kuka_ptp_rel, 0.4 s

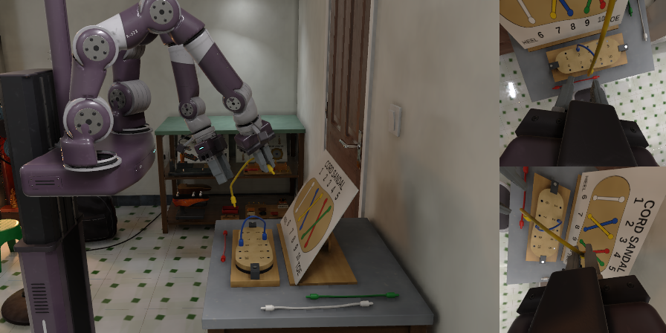R joints -19 11 39 94 -138 -13 40, 480 -6 1090, 35 29 -89, 78 44 45, 12. L joints -25 0 48 121 8 -16 -7, 358 56 1037, 41 -16 -90, -40 -92 -2, 34. Torso joints 837. Base. Camera 428 -1221 1433, 0 96 -27, 100 -1 -1

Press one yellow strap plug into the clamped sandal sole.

R: GRIP(0.0)
L: PTP_REL {A1 2.83, A2 -1.12, A3 5.61, A4 0.21, A5 -12.44, A6 -9.80, A7 8.09}
